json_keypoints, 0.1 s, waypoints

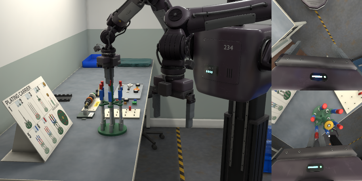R 260 -506 275, 0 0 -100, -100 -7 0, 13. L 506 77 315, 0 0 -100, 0 100 0, 110. Base. Camera 1198 642 659, -67 -69 -28, -72 70 -1
{"right": {"points": [261.0, -505.9, 395.1, 276.8, -504.7, 275.1, 244.1, -507.2, 275.2]}, "left": {"points": [506.5, 76.4, 434.5, 506.2, 141.6, 314.7, 506.2, 11.6, 314.4]}, "base": [0.0, 0.0, 0.000]}

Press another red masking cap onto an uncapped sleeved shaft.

{"right": {"points": [260.0, -508.0, 373.7, 270.5, -507.2, 253.7, 250.6, -508.5, 253.6]}, "left": {"points": [506.6, 76.9, 434.4, 506.4, 142.1, 314.5, 506.4, 12.1, 314.3]}, "base": [-0.1, 0.0, 0.001]}
